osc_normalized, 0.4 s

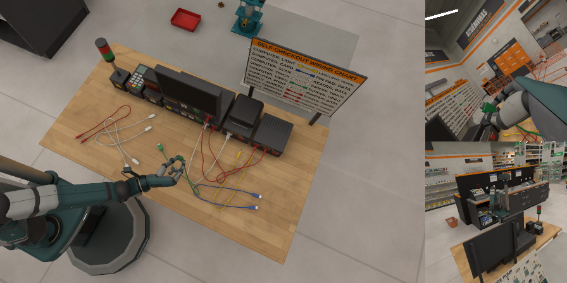R 466 455 1135, 14 98 -12, 99 -13 10, 6, tips 17 32 124, 17 62 125, 7 45 63. Base. Camera 695 260 2088, -15 31 -94, 91 42 0

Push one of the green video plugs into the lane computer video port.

[-0.215, 0.236, -0.188, -0.325, -0.272, 0.141, 1.00, 0.000, 0.000, 0.000, 0.000, 0.000, 0.000, 0.000, 0.000, 0.000, 0.000, 0.000, 0.000]
